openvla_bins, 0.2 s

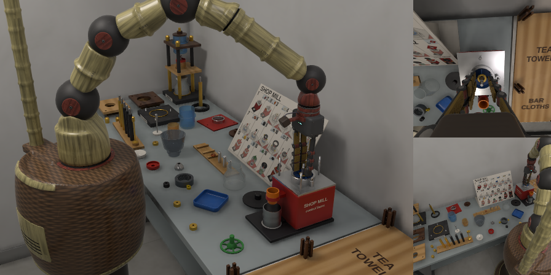R 295 89 1480, 2 90 43, 44 38 -81, 31. Camera 907, -2 -90 -43

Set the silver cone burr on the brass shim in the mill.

124 111 123 128 128 128 97
